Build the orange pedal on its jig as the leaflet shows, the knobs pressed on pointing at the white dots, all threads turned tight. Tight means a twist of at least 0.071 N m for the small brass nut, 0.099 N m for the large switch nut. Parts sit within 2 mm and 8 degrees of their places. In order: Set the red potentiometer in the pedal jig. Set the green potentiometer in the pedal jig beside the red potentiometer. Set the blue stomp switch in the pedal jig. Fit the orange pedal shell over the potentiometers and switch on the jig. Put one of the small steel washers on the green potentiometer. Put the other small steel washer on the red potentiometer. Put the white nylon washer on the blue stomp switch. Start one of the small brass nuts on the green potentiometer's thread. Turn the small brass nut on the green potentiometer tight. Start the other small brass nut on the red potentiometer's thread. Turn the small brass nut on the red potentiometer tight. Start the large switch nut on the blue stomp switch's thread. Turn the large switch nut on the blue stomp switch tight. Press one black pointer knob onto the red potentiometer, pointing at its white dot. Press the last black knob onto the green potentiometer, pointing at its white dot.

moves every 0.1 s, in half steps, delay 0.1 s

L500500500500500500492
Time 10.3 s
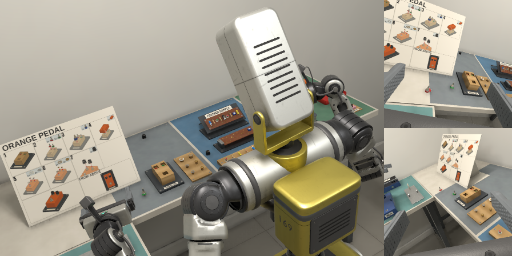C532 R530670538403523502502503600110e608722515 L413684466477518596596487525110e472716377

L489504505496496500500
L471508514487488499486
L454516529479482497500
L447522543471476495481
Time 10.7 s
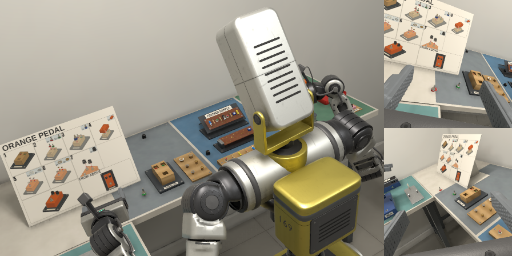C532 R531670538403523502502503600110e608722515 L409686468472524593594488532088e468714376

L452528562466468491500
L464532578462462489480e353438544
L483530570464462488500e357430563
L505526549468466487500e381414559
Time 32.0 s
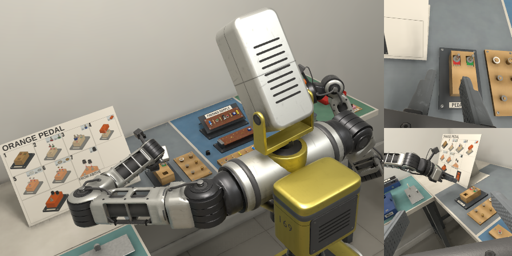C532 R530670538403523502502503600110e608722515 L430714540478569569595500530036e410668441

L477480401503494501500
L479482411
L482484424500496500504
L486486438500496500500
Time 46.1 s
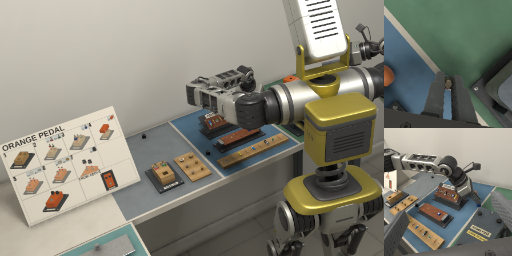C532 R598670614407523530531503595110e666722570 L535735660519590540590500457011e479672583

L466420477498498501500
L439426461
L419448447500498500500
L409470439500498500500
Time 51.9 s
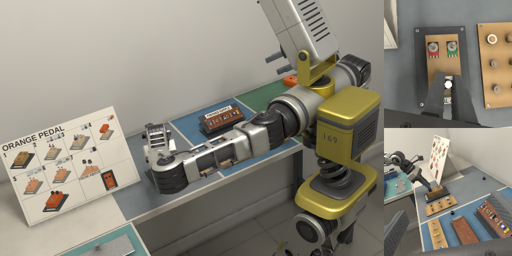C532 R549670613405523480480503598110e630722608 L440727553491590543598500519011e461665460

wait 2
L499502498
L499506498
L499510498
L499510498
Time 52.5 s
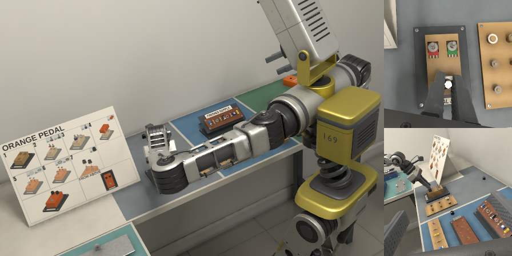C532 R549670613405523480480503598110e630722608 L440728553491590543598500519011e461665460

L502510499
L502512499
L500500500
hold
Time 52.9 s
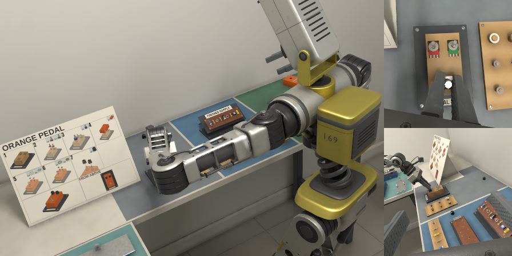C532 R549670612405523480480503598110e630722608 L440729553491589544598501519011e461666460

hold
hold
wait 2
L502502499
hold
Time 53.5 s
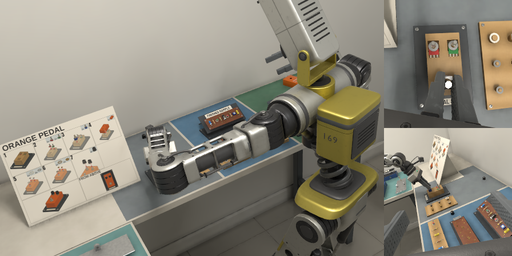C532 R549670613405523480480503598110e630722608 L439729553491590543598500519011e461666460

hold
L503502501
hold
hold
hold
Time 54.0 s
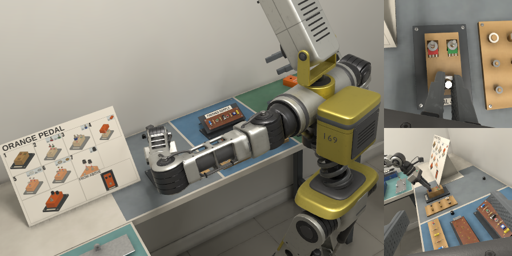C532 R549670613405523480480503598110e630722608 L440729553491590544598500519011e461666460

L502502499
hold
L499502498
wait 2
L498502497
hold
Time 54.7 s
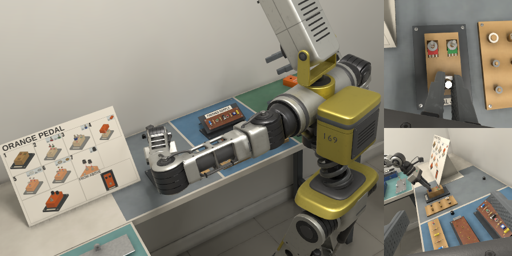C532 R549670613405523480480503598110e630722608 L440729553491589544598500519011e461666460

hold
L498502497
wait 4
L500502496
hold
L498502494
hold
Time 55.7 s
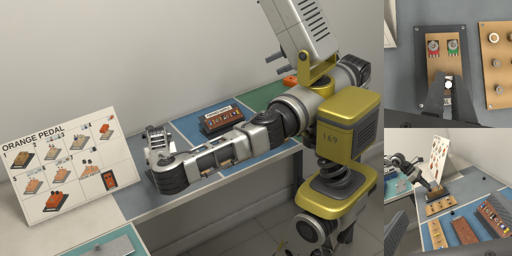C532 R549670613405523480480503598110e630722608 L440729552491589544598500519011e461666459

L500502496
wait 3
L501502497
hold
L503502498
hold
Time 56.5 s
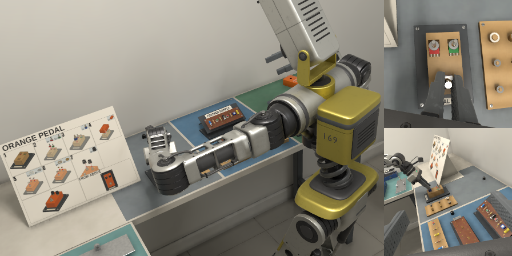C532 R549670613405523480480503598110e630722608 L439729552491589544598500519011e461666459

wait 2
L503506498
L502510499
L502514499
L500500500500500500500
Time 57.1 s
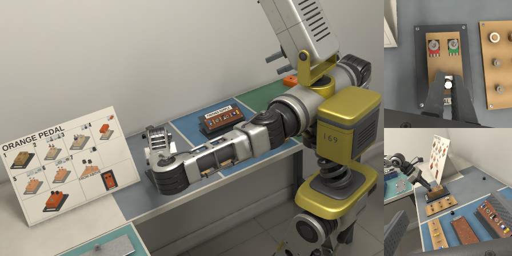C532 R549670612405523480480503598110e630722608 L440729552490589544598501520011e461666459

L500500500499500498500
L500500500
hold
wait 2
L502502499499502498500
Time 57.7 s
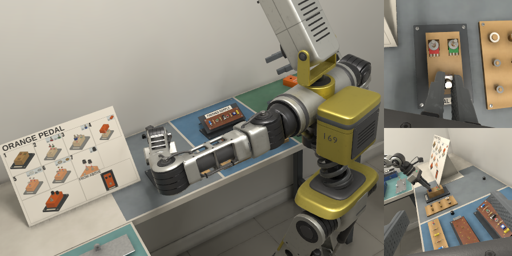C532 R549670613405523480480503598110e630722608 L440729552491589544598500520011e461666459

hold
L503502501
L503504501
hold
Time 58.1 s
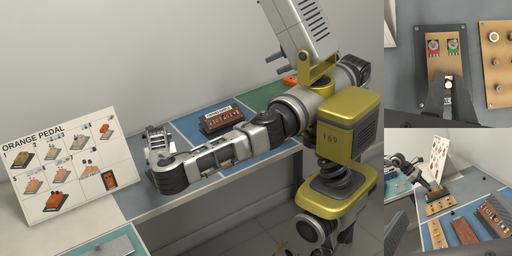C532 R549670613405523480480503598110e630722608 L440729552491589544598500519011e461666459

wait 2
L501502502
L502502503
L500504504
hold
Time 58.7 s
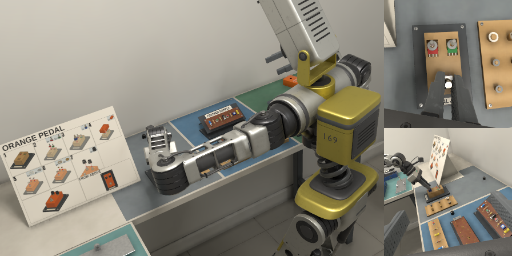C532 R549670612405523480480503598110e630722608 L440729552492590544598500519011e461666459

hold
hold
hold
L499502503
L498504504
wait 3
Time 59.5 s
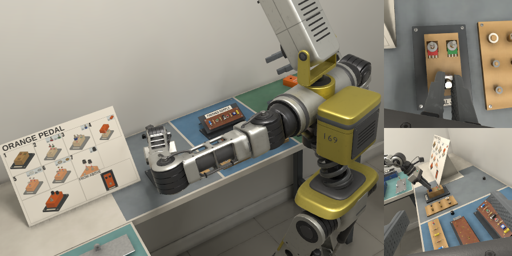C532 R549670612405523480480503598110e630722608 L440729553492590544598500519011e461666460

L498504501
hold
hold
L496504500
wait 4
L499504498
hold
hold
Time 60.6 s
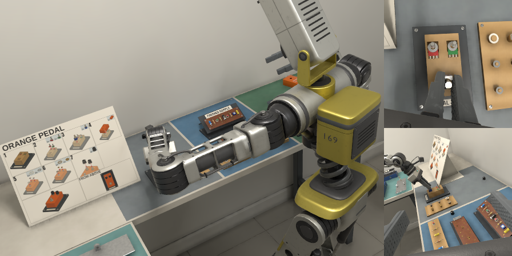C532 R549670613405523480480503598110e630722608 L439729553492589544598500519011e461666460

hold
L499506498
L499508498
L499512498
L499518498
L500502500
L499502498
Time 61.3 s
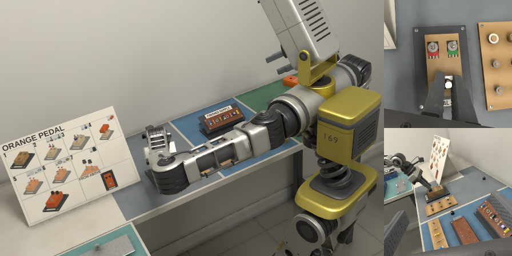C532 R549670612405523480480503598110e630722608 L439729553491589545598500519011e461666460

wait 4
L499502498
hold
L499504498
L498504497
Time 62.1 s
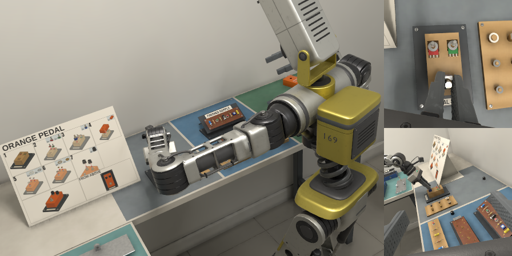C532 R549670613405523480480503598110e630722608 L439729553492590544598500519011e461666460

hold
hold
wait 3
L502504499
hold
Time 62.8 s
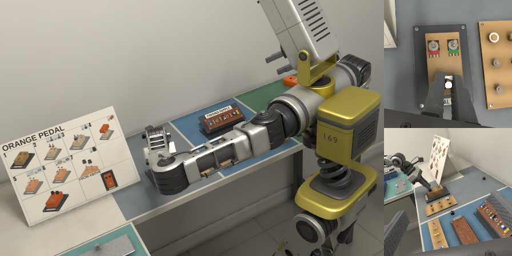C532 R549670613405523480480503598110e630722608 L439729552492589544598500519011e461666459

hold
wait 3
L503504501
hold
hold
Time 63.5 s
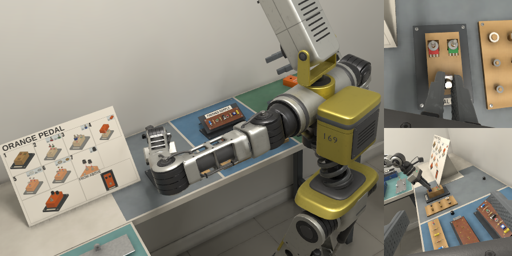C532 R549670613405523480480503598110e630722608 L440729552491589544598500519011e461666459

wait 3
L499504503
hold
L498504504
hold
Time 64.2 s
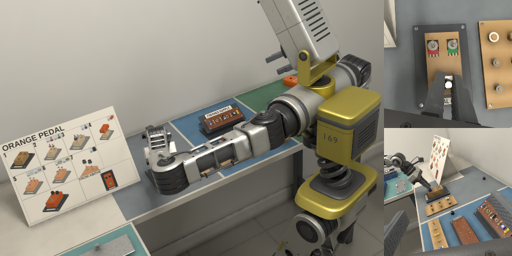C532 R549670612405523480480503598110e630722608 L440729552492590544598500519011e461666460

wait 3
L498504501
hold
L496504500
hold
hold
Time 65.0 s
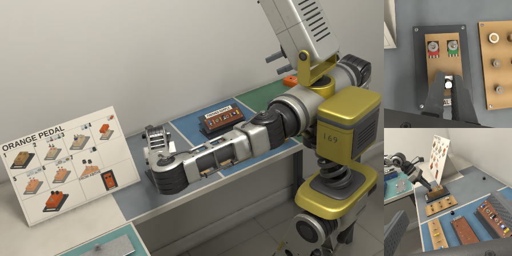C532 R549670613405523480480503598110e630722608 L439729553492590544598500519011e461666460

hold
L498506501
L498510501
L500514500
L500518500
L498502501
hold
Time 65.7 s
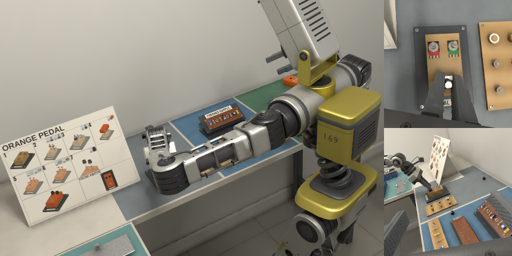C532 R549670612405523480480503598110e630722608 L439729553491589544598500519011e461666460

hold
hold
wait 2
L501502497
L501504497
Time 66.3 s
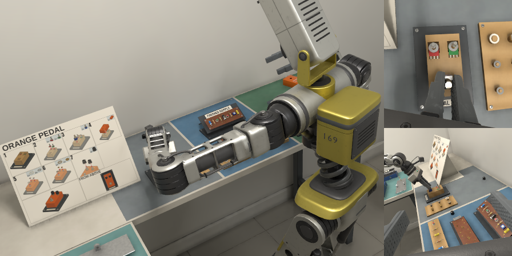C532 R549670613405523480480503598110e630722608 L439729553492590544598500519011e461666460

L501504497
L500504496
hold
hold
